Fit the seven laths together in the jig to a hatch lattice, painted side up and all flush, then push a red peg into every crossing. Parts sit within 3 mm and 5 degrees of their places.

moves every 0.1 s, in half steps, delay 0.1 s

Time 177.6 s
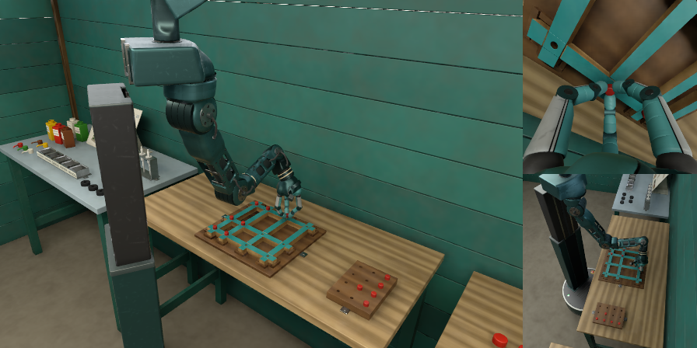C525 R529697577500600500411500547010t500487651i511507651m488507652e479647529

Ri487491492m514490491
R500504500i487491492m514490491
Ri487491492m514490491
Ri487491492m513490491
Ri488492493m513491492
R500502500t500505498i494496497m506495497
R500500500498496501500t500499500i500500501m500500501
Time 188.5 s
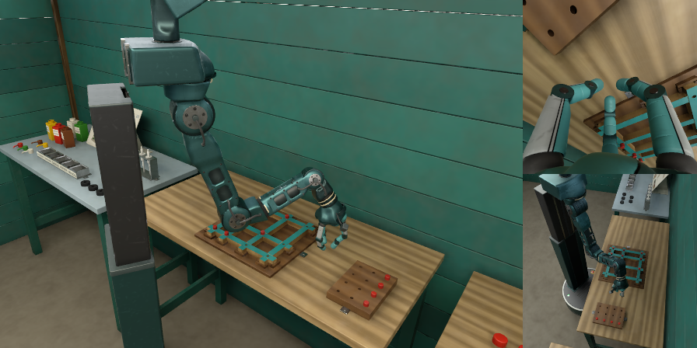C525 R562689516499600500402499521023t500480653i517510653m483510653e486652502

R612500441
R612498441499502498500
R608500443499504498500
R595506449
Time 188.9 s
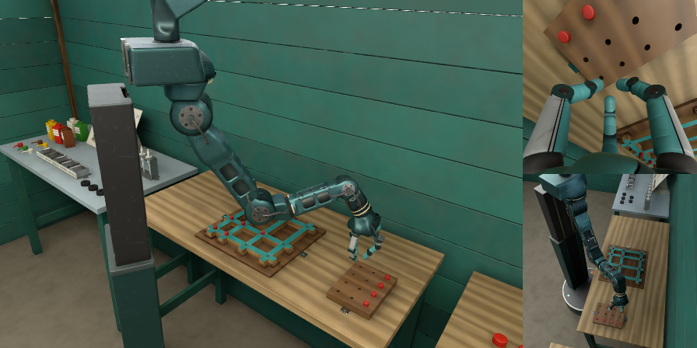C525 R586689503499600500403499523023t500480653i517510653m483510653e505643499

R580512459
R556524473
R531532485
R512524497
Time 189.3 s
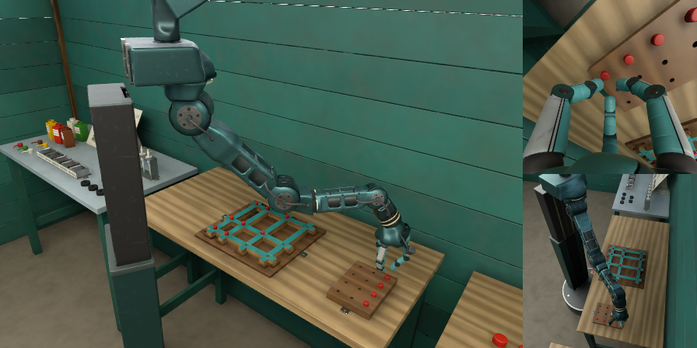C525 R603692493499600500403499525023t500480653i517510653m483510653e521629495

hold
R499502503499502498500
R499502503
hold
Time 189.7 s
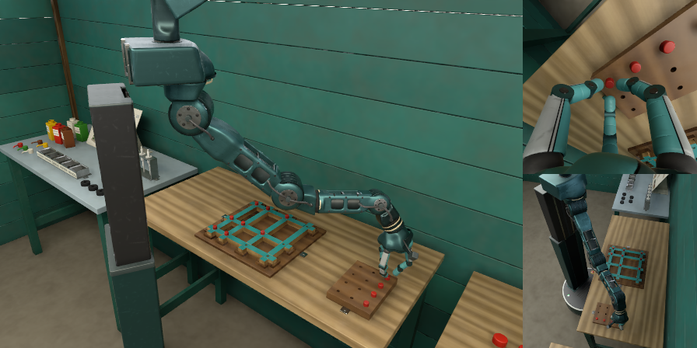C525 R604694493500600500403500525023t500480653i517510653m483510653e522629495

R501502502t500504500i497498500m503498500
R500512500t500506500i495497500m505497500
R500524500t500506500
R500524500t500506500i495497500m505497500
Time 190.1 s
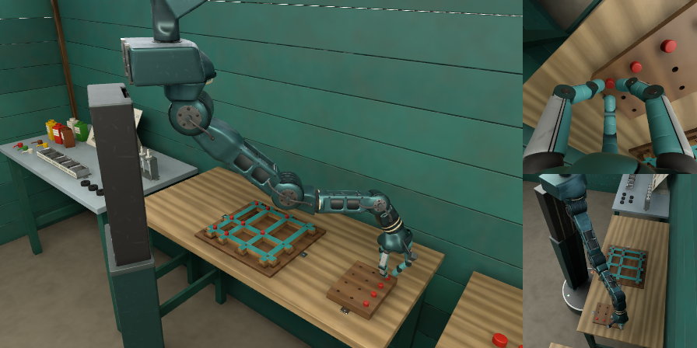C525 R604696493500600500403500526016t500484653i514508653m486508653e522628495

R500518500t500506500i495497500m505497500
Rt500502499i498499499m502499499
Rt500506496i491495494m508495495
Rt500510493i485491490m514492490
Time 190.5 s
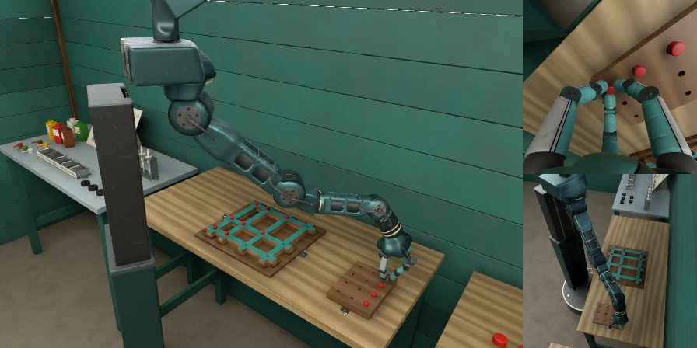C525 R604699493500600500403500526012t500487654i513508654m487507654e523627495

Rt500514492i481489488m518490488
Rt500509496i487493493m512493493
Rt500510495i486492492m513493492
Rt500509496i487493493m512494494
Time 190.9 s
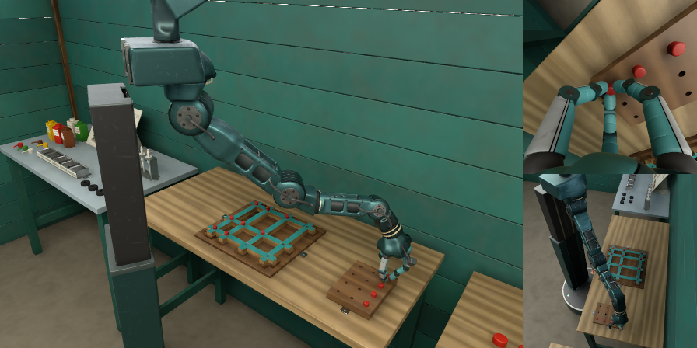C525 R604699493500600500403500526010t500488652i512507652m489507652e523627495

hold
hold
R500474500
R498448501
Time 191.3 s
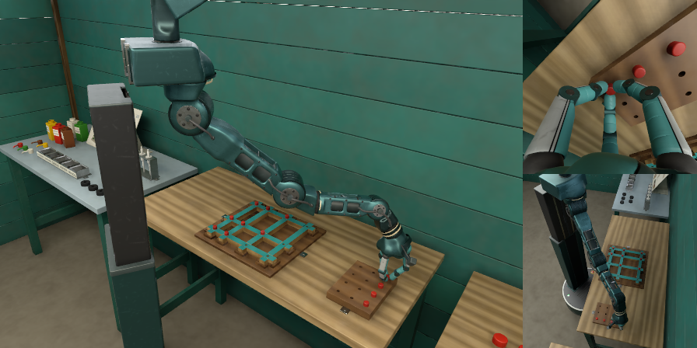C525 R604699493500600500403500526010t500488652i512507653m488507652e523627495

R491440504
R479452508t500510495i485492492m514493492
R454470516t500511494i484491490m515492491
R429484523t500513494i482490489m517491490
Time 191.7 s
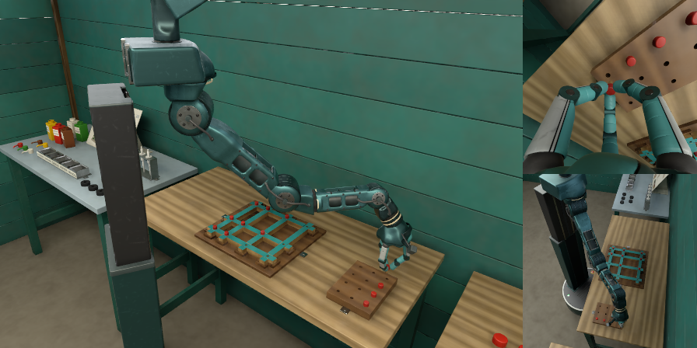C525 R602689494501600500403501526010t500488652i512507653m488507652e519631496

R408496529501498502500m517491490
R396498533t500512494m517491490
R389502536m517491490
R385502538498498501500
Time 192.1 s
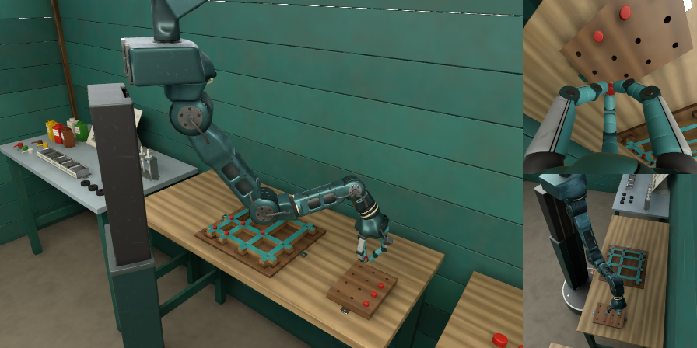C525 R585686500501600500403501525009t500488652i512507652m489507652e503644497

R382502537
R382502537
R382502537
R383502539
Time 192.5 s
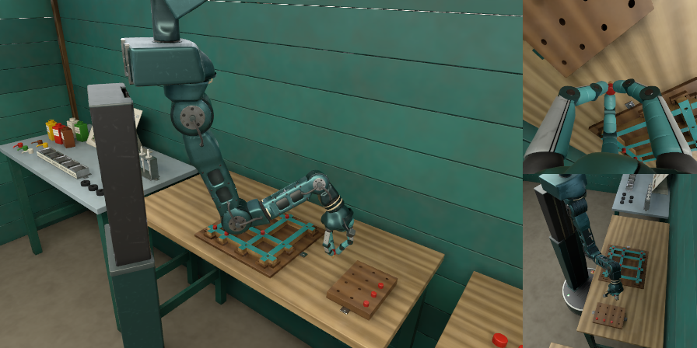C525 R560686508502600500403502524009t500488652i512507652m489507652e482654499

R381502540502498504500
R381502540m517492490
R383502539m517492490
R383502539m517492490
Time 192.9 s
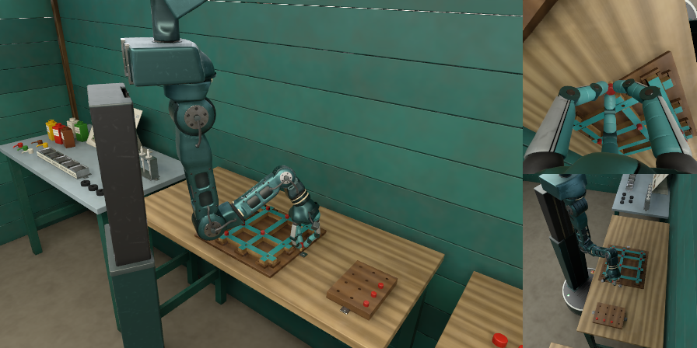C525 R535686516501600500403501523009t500488652i512507652m489507652e463657495

R383502539501498502500m517492490
R385502538m517492490
R389502536m517492490
R397504535m517492490
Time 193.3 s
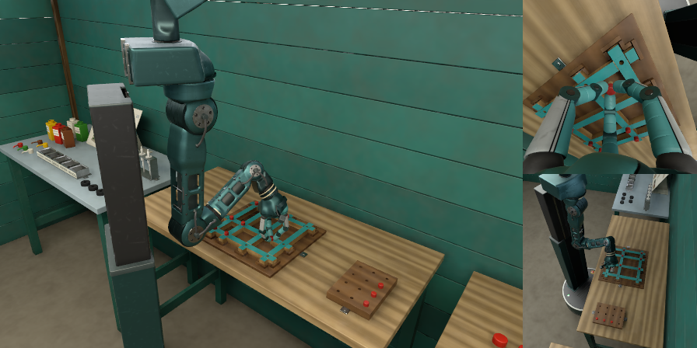C525 R510686524501600500402501522009t500488652i512507652m489507652e450657486

R420518528m517492490
R449530518m517492490
R476526510499498503500m517492490
R491510504t500510495i484491491m515494492
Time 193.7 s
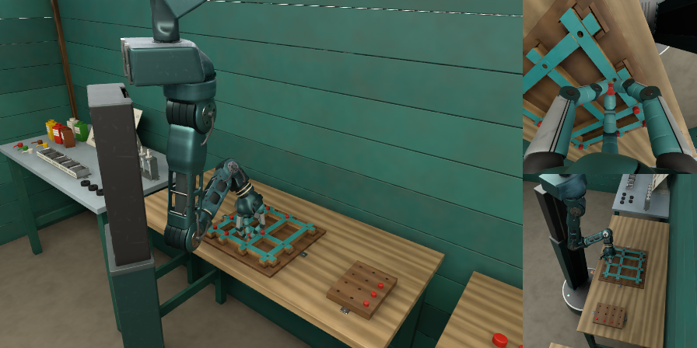C525 R492690530501600500402501522009t500488652i512507652m489507652e451656477

Rt500508496i487493493m512495494
Ri487493493m512495494
Rm513495494
R500506500m513495494
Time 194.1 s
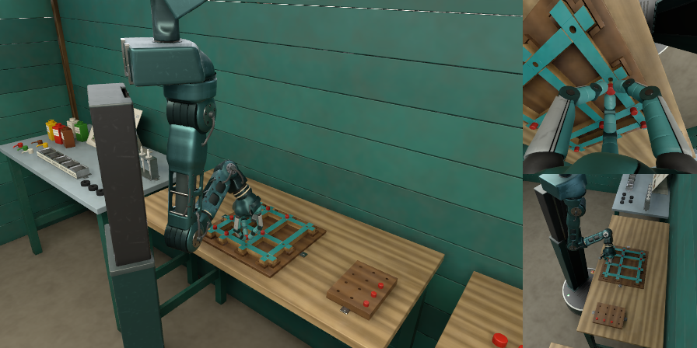C525 R492691530500600500402500521010t500488652i512507653m488507652e451656477

R502510499m513495494
R502512499m513495493
R499512498m513495493
R499512498m513495493
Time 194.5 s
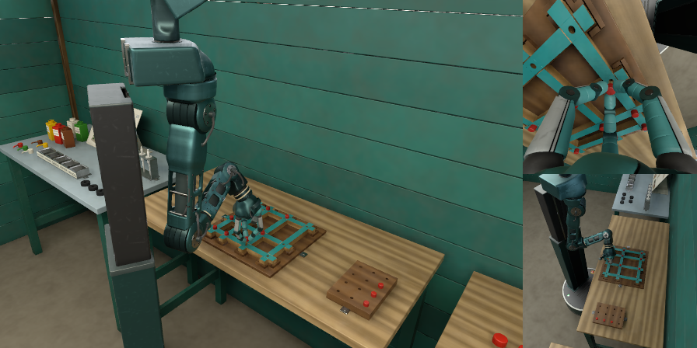C525 R492693530500600500402500521010t500488652i512507653m488507653e450656476

R500512500m513495494
R500510500m513496494
R500512500i486493492m513496493
R500512500m513495493
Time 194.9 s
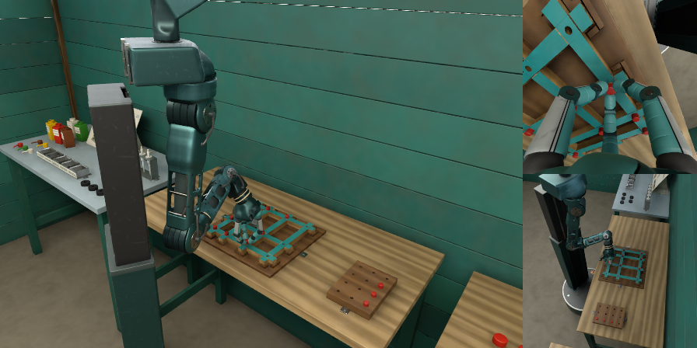C525 R492696530500600500402500521010t500488652i512507653m488507653e450655475

R500512500m513496493
R500510500m513496494
Rm513496494
Rm513496493
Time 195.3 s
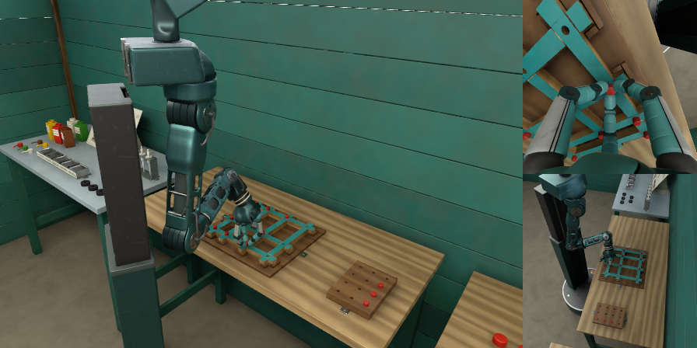C525 R492697530500600500402500521010t500488652i512507653m488507652e450655474

Rt501510495i484491491m515495492
Rt501512494i483491490m517494491
Rt500508496i488494493m511496494
R500500500500498500500t500502499i497498499m503499499
R500500500500496500500t500499500i501500500m499500500
Rt500498500i501501500m499501500
R500500500500498500500t500498500i502501500m498501500
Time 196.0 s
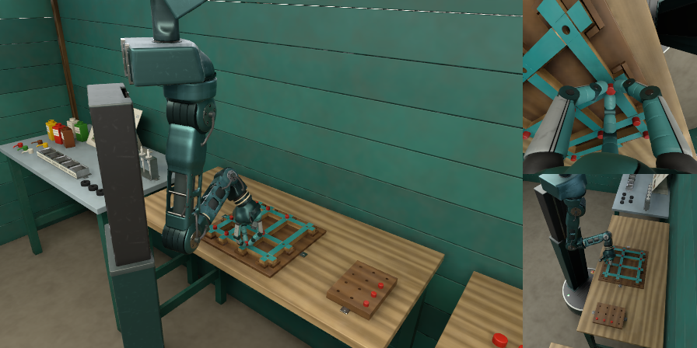C525 R492697530500600500402500520012t500487653i513508653m488507653e450655474

Rt500498500i502501500m498501500
R500492500t500494500i505503500m495503500
R500472500m496502500
R506458499i502501500
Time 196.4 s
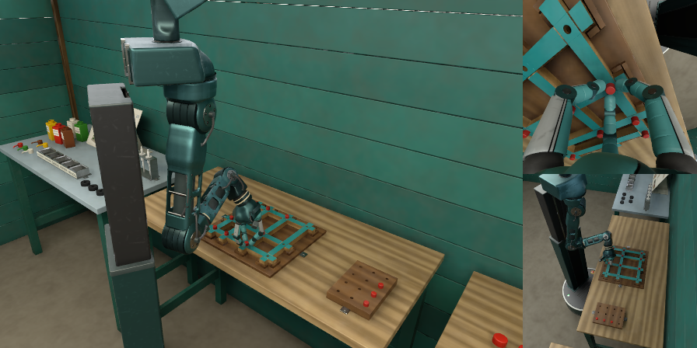C525 R492696530500600500402500519020t500482653i517510653m484509653e450655474

R526462490
R551474477500502500500
R578486464
R597496457500504500500
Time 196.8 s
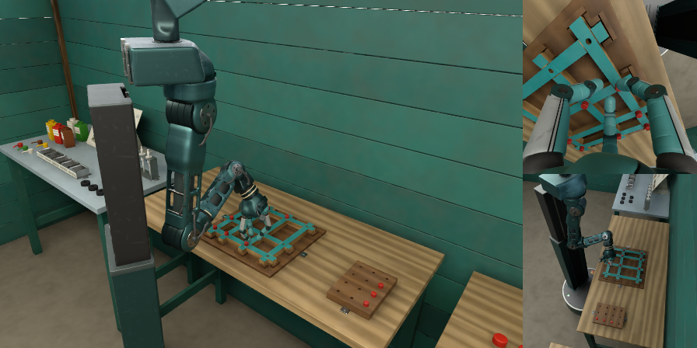C525 R499689526500600500402500520024t500480653i518510653m482510653e449656478

R611500453
R616500450499504498500
R618500449499506498500
R617500448499506498500
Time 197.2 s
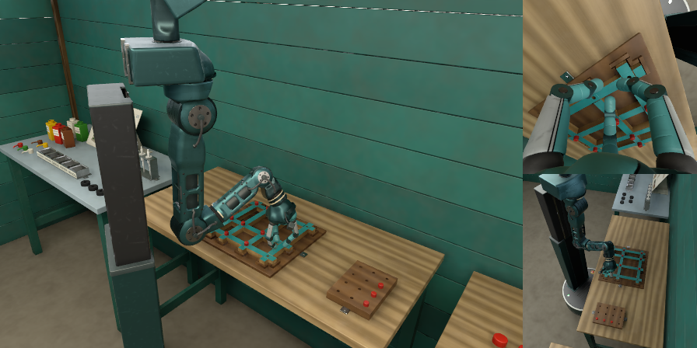C525 R522689516499600501403499522024t500480653i518510653m482510653e451657489

R619500447499504498500
R619500447499504498500
R618500449498504496500
R616500450498504496500
